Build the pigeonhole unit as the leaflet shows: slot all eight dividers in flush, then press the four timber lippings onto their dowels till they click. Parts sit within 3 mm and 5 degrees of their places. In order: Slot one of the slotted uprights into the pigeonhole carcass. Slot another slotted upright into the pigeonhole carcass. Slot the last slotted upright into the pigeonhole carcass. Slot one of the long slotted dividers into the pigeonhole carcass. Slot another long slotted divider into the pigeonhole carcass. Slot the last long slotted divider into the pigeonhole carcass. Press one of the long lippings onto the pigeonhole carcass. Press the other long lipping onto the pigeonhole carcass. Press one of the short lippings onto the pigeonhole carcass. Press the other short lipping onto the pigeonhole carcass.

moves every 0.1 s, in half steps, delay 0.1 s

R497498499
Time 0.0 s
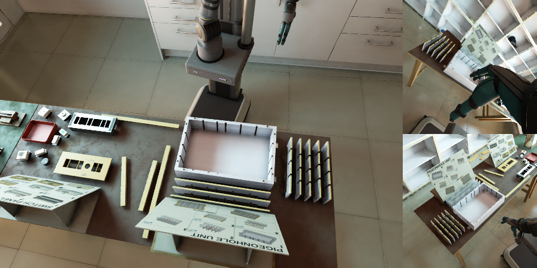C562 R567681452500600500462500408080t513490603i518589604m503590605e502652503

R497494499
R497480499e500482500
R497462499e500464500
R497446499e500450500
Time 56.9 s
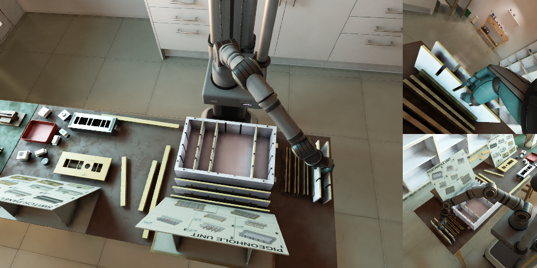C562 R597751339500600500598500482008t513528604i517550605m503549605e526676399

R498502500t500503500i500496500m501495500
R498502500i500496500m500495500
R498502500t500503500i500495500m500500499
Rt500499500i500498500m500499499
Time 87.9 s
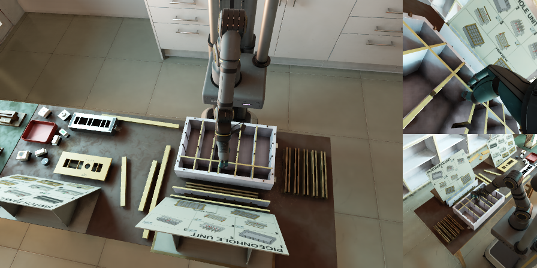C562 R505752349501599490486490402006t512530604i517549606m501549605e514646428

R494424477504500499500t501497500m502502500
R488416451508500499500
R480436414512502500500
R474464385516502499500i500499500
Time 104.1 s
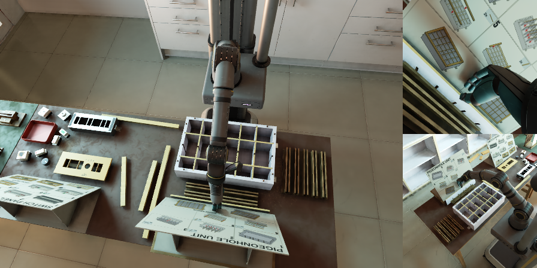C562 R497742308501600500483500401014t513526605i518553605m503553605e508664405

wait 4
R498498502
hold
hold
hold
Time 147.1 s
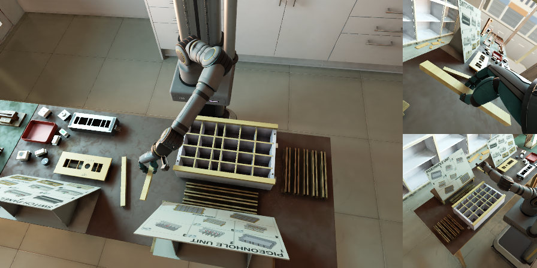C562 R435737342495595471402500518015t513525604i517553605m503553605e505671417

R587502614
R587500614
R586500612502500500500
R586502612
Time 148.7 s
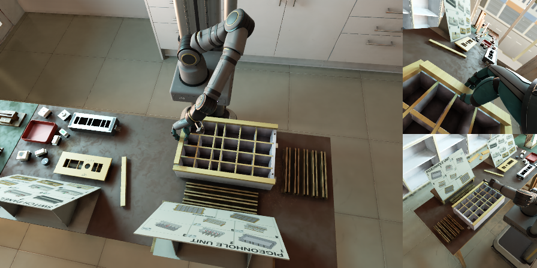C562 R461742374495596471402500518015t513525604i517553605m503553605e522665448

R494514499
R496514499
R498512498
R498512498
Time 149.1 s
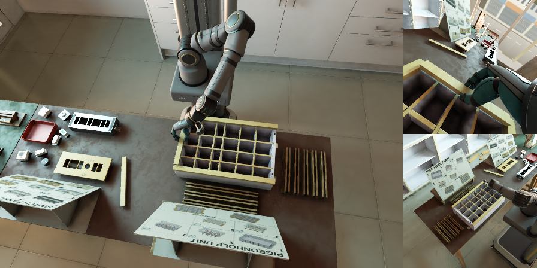C562 R460745374494595471402499518015t513525604i517553605m503553605e523666447

hold
R498504500
hold
hold
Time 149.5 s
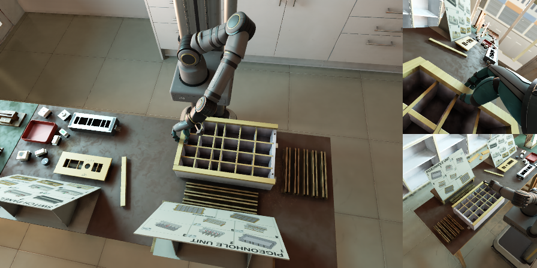C562 R460746374494595471402499518015t513525604i517553605m503553605e523667447

R498502500t503520493i500486495m500493497
R498506500t505531485i499478490m500489495
R498510500t505534483i499476489m501488495
R498514498
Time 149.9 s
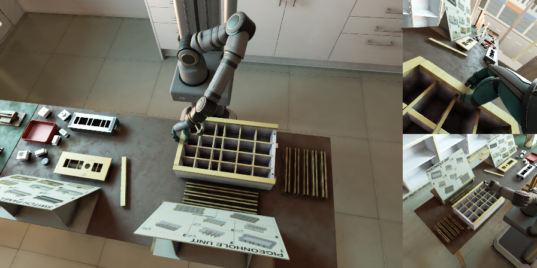C562 R460746374494595471402499518014t513526604i519552605m503553605e523667447

R498518498
R498522498
R498522498
R498520498502500500500
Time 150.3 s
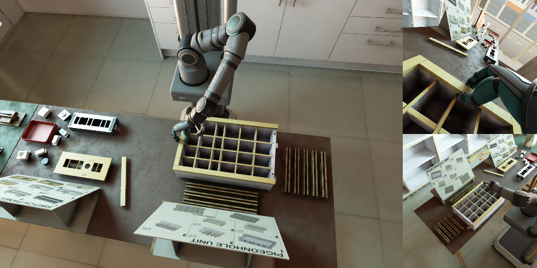C562 R460747374494595470402499518013t514526604i517552605m504553604e524667446

hold
hold
hold
R498510498t501518493i500487495m500494498
R498504498t499500500i500499500m500499500
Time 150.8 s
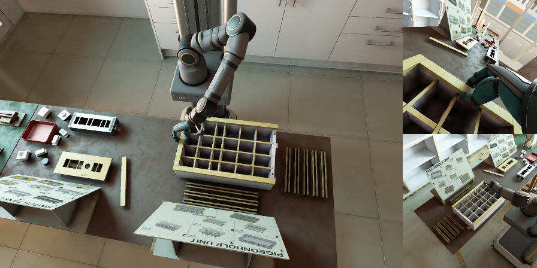C562 R460748374494595471402499518014t514526604i518552605m504552604e524668446

R498502498t500499500i500501500m500501500
Rt500499500i499502500m500502500
R498498498t500499500i500502500m500502500
R498492498t500498500i500502500m500502500
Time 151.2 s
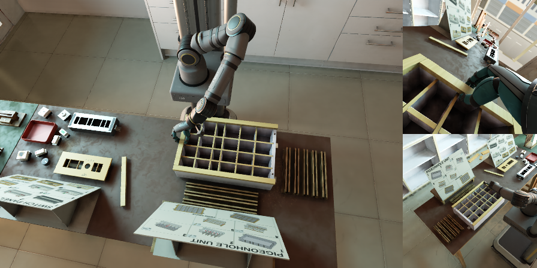C562 R460748374494596471402499518019t514523604i517555605m504555604e524668446

R498474498t500493500i500507500m500507500
R491456497t499494500
R469446485504496499500m499504501
R440446467508492499500
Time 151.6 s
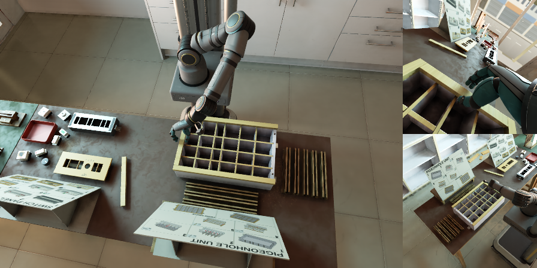C562 R459742374494596471402499517031t513517604i517561605m504561605e522665447

R409462452512488498500
R392480442512486496500
R385494439514486496500
R383498437514484498500
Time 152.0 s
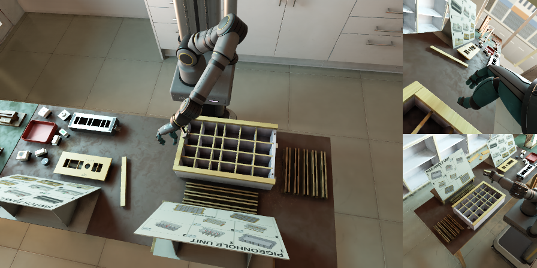C562 R443737365498598478401500510032t513517604i517562605m503561605e512661434

R381498436514484498500
R381500436514484498500
R381500436512484500500
R381500438512484500500
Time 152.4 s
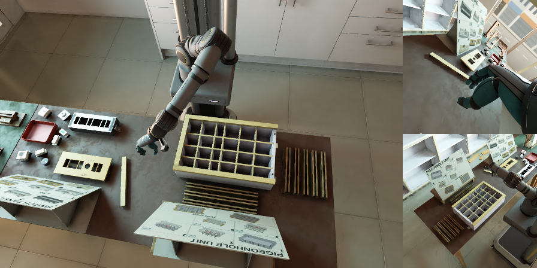C562 R424737354500599487400500501032t513517604i517562605m503561605e496662419

R383500437512484500500
R383502437514484500500
R385512437514486500500
R391528440512486500500
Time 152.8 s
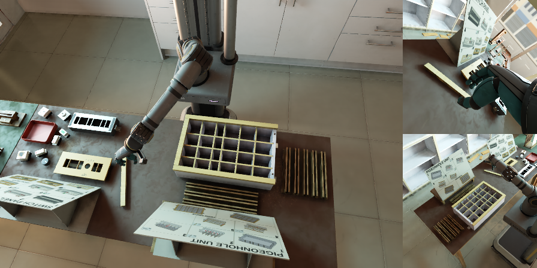C562 R404737344501600496400500493032t513517604i517562605m503561605e479669408

R416560455508488501500
R447590470504492501500
R475600486
R491592493500498500500
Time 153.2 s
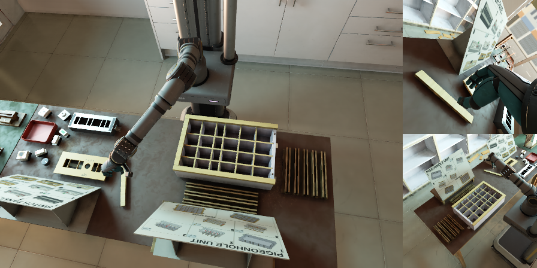C562 R393749338500600500401500487032t513517604i517562605m503561605e468681402

R498560498
R500530500
R500510500
hold
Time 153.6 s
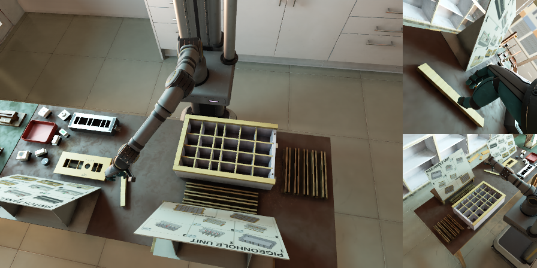C562 R393757338500600500401500487032t513517604i517562605m503561605e467685401

hold
R500500500
R500510502
R501528506500502500500
R501548508500504500500
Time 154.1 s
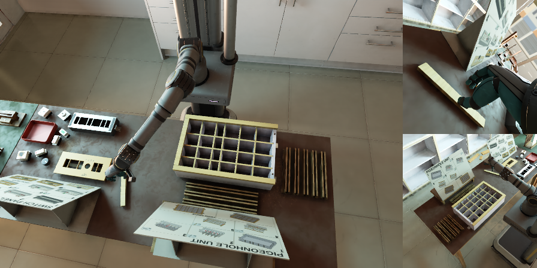C562 R393758338500600500401500487032t513517604i517562605m503561605e467686400

R501558508
R501550504t500505501i500495500m500495500
R500532502
R500514500t500505500i500494500m500494500
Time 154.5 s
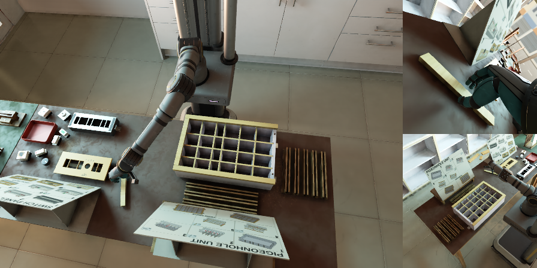C562 R393767339500600500401500489025t513520605i517558605m503558606e467690399

R500506500t500506500i500494500m500494500
R500504500t500505500i500494500m500494500
Rt500505500i500494500m500494500
Rt500503499i500498499m500498499
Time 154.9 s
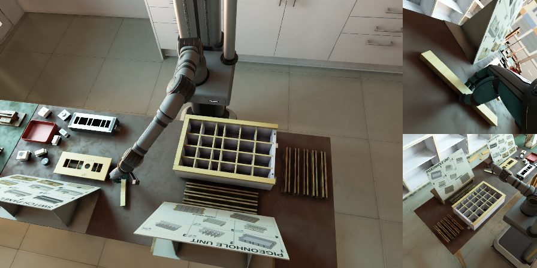C562 R393768339500600500401500489016t513523605i517552606m503552606e467691399

Rt500508497i500496498m500498498
Rt501513496i500493498m500497498
R500502500t501514496i500492498m500496498
hold
Rm501495498
R498498500
R498478500
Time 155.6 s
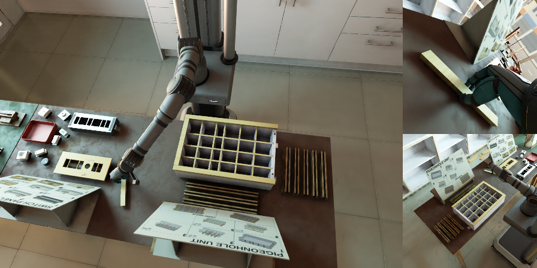C562 R393768339500600500401500489015t513524604i518552606m503553605e467691399

R498452500
R500414500
R500388502
R505372503500498500500
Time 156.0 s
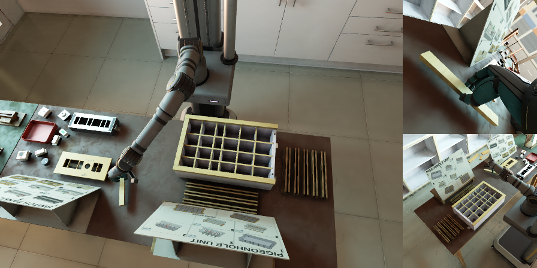C562 R393759339500600500401500489015t513524604i518552606m504553605e468684401

R515372504500492500500
R550398506500474500500
R586432509500456500500e560414549
R617466512502442500500
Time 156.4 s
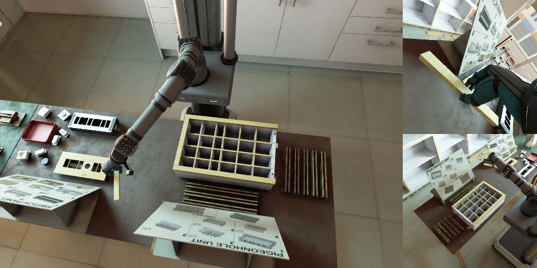C562 R398740339500600499402500480015t513524604i518552606m504553605e473671407

R630486516502434500500
R634498515502432500500
R636500515500432498500
R636500515500432498500
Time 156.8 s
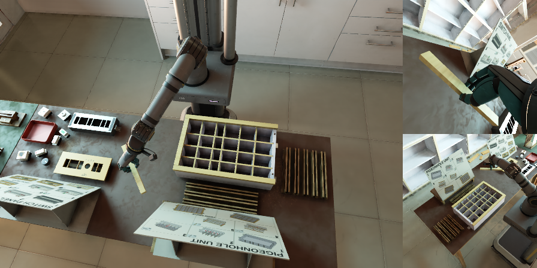C562 R419737342499600500416500446015t513524604i518552606m504553605e482657419

R636500515502430498500
R636500515502430500500
R636498513500430500500
R636498513500432500500
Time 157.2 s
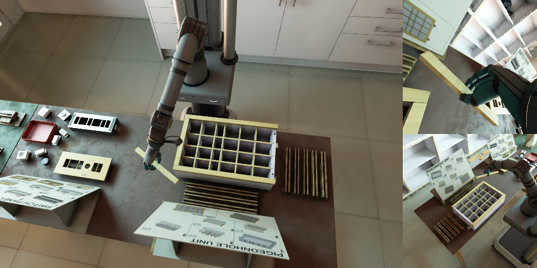C562 R442737344500600500444500417015t513524604i518552606m504553605e481649431

R636498513500432498500
R634498515502432498500
R634498515502432498500
R634498513502432498500
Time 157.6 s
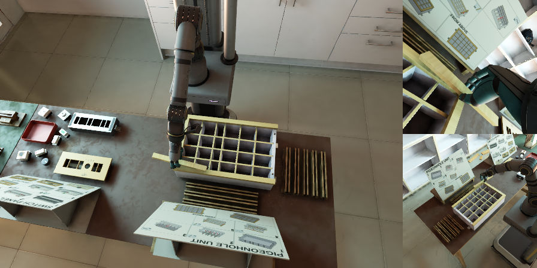C562 R465737347499600500481500402015t513524604i518552606m504553605e477645437

R636496513500430498500
R636498513500430498500
R636498513500430498500
R635498511500432498500t502513496i499492497m500496499
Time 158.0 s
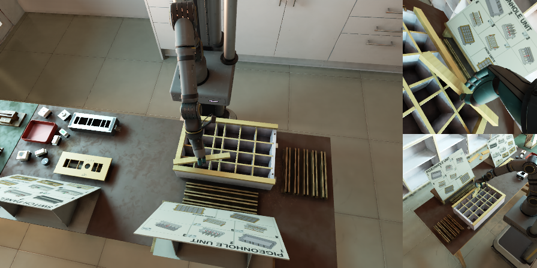C562 R485737349499600500516500401015t513524604i518552606m504553605e474644438

R635498511502432498500
R635498511502432498500
R636498513502430498500
R636498513501430496500
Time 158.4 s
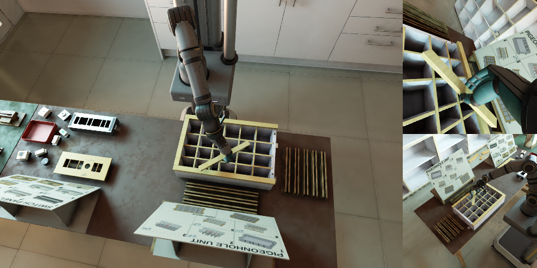C562 R511737352499600500557501418015t514525604i517553605m504553606e472647433

R636498513501430496500
R635498511502432498500
R636498513500432498500
R634500513500432498500
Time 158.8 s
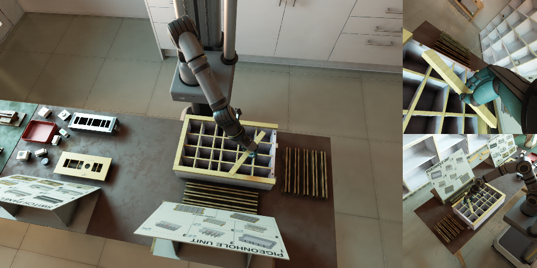C562 R534737354499600500585501447015t514525604i517553605m504553606e475653423

R625504513500436498500
R593522510500452498500
R556538505500472498500
R523534502500488498500
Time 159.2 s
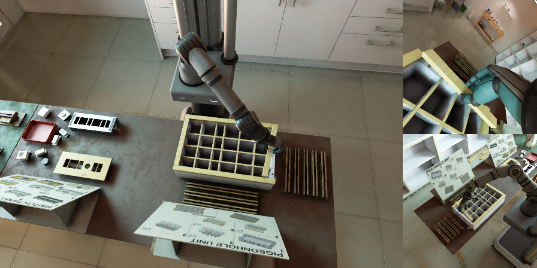C562 R553739356500600500598500479015t514525604i517553605m504553606e481662414

R506520501
hold
hold
R498498500500500500500t500512497
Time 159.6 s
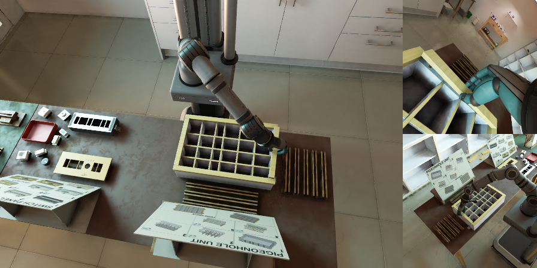C562 R555743357500600500598500482015t514525604i517553605m504553606e481664412

hold
hold
R498500500500498498500
R498500500499496496500
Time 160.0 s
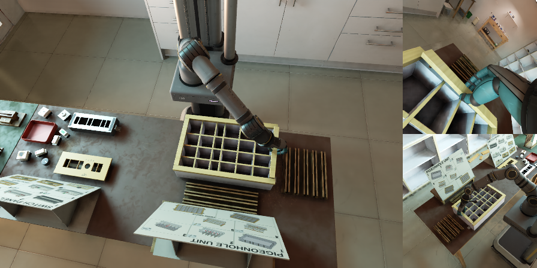C562 R555743357500600500598500482015t514525605i517552605m504553606e481664412

R498502500497494494500
R498502500497494492500
R498506500497494494500
R498508500499496496500
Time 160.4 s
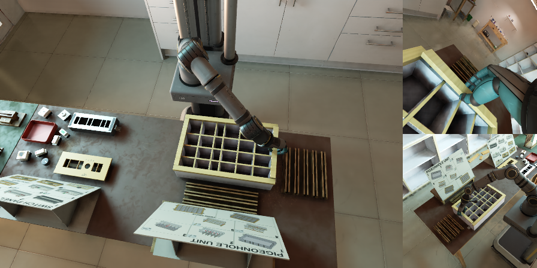C562 R555743357503600499599497485015t514525605i517552605m504553606e479665411

R498510502
R498512500
hold
hold
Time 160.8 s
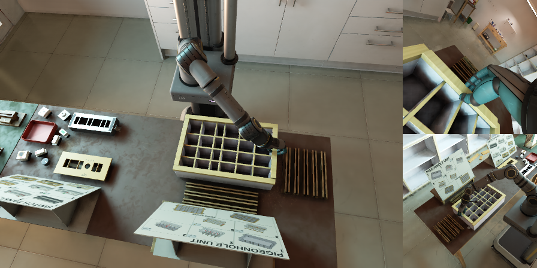C562 R555745357504600499599496486015t514525605i517552605m504553606e479666411

hold
hold
hold
hold
hold
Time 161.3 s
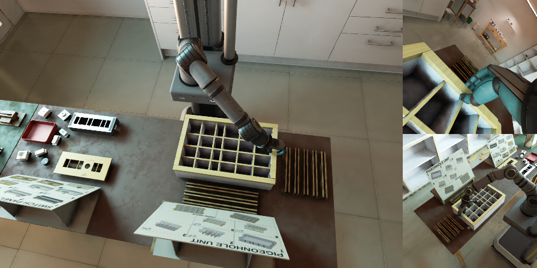C562 R555746357504600499599496486015t514524605i517552605m504552606e479666410

R498498500
hold
hold
R498502500t501521492i500486495m500493497
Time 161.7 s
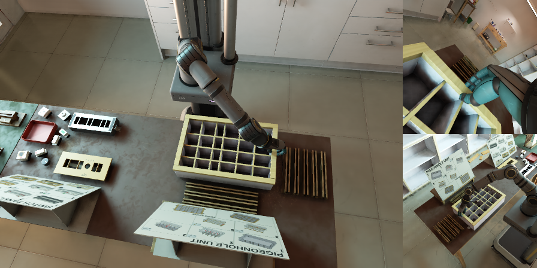C562 R555745357504600499599496486015t514524605i517552605m504552606e479666410

R498506500t503532485i500479490m500489495
R498512500t503535482i499477489m500488494
R498516500i501476488m500487494
R498522498
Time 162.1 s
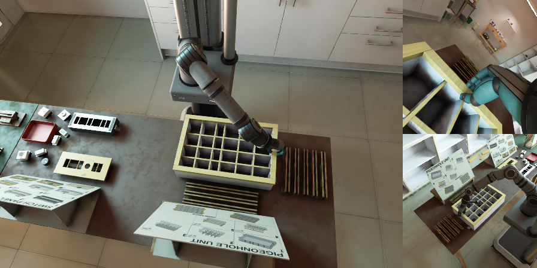C562 R555746357504600498599495486013t513526604i517552605m503552605e479667410

R498526500i499476489
R498526498
R498524498
hold
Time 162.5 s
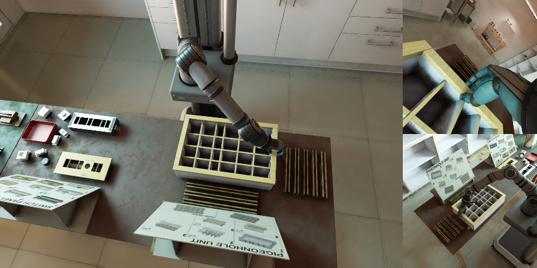C562 R555747357505600498599495486013t513525604i519551605m502551604e479667410

hold
R496516501t503528488i498483493m501491497
R496510501t501510497i499494498m501497499
R496508501t500499500i501500500m500501500
R498506500t500499500i501501500
